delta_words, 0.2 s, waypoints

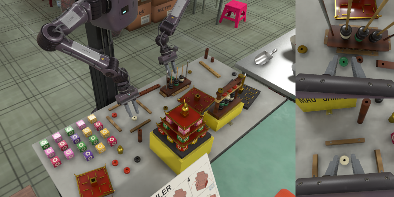R -72 944 923, 32 87 -39, -77 0 -63, 31. L 149 944 1264, 31 87 -38, -77 0 -63, 34. Base. Camera 1812, 0 67 74, 100 0 0

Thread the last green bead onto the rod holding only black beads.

R down 1 away 1 tipaway 0 L right 0 tipaway 0 B500500500
